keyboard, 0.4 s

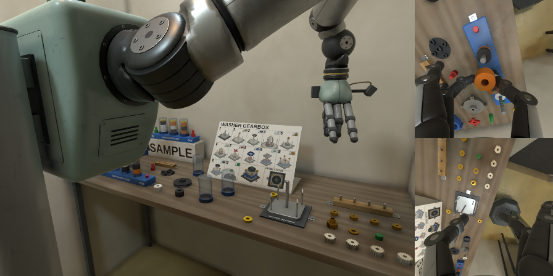R 338 151 652, 0 100 -1, -21 -1 -98, 56, tips 0 -38 145, 23 101 131, 0 35 147, -23 102 129. L -384 315 1145, 3 100 3, -84 4 -55, 31, tips 0 27 145, 23 -79 145, 0 -22 146, -23 -77 146. Base. Camera 1291, -1 22 97, 100 3 0

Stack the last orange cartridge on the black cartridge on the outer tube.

L> d2 w1 x15
